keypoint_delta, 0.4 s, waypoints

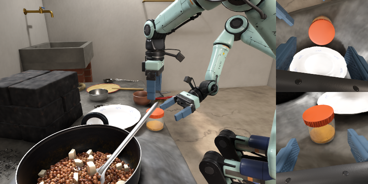R 128 343 696, -85 31 -44, -46 0 89, 94. L 60 240 661, 0 100 0, -31 0 -95, 94. Camera 395, 0 34 94, 100 1 0

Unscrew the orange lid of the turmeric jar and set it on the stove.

R467520482493500512506500487 L503532500
